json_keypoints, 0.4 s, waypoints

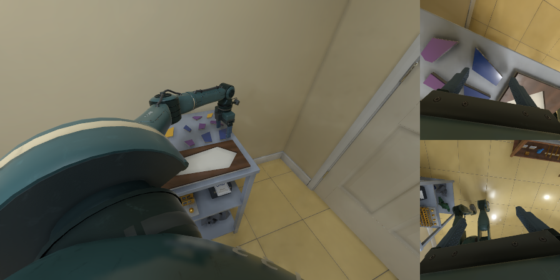R 320 -266 296, 0 0 -100, 0 -100 0, 110. L 527 515 40, -1 -1 -100, -18 -98 1, 88. Base. Head 52 40. Camera 82 67 502, 48 60 -64, 78 -62 0
{"right": {"points": [319.9, -266.4, 415.9, 320.1, -201.3, 296.0, 320.0, -331.3, 295.9]}, "left": {"points": [527.3, 516.5, 159.9, 517.0, 461.9, 40.5, 536.2, 568.5, 39.3]}, "base": [0.0, 0.0, 0.000], "head": [0.901, 0.699]}

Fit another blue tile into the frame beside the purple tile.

{"right": {"points": [319.7, -266.4, 416.0, 319.8, -201.2, 296.0, 319.8, -331.2, 295.9]}, "left": {"points": [530.0, 519.2, 155.6, 520.9, 465.7, 35.7, 539.4, 572.4, 35.5]}}
